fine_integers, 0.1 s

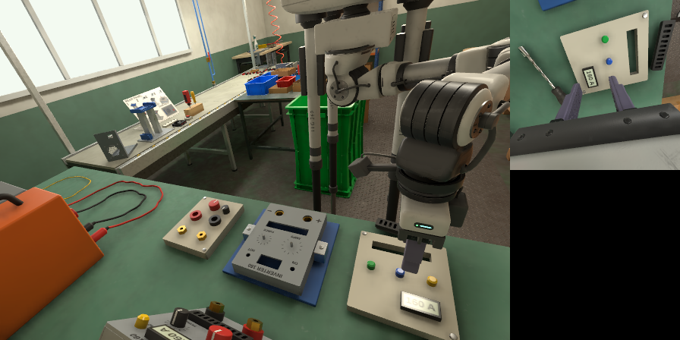R 707 194 129, -1 0 -100, -100 -2 1, 46. Camera 1027 161 468, -70 -51 -50, -49 85 -17
70740,19370,12867,22347,-21948,-132,4552

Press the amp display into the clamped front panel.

71952,21597,8630,22586,-21809,-187,4553
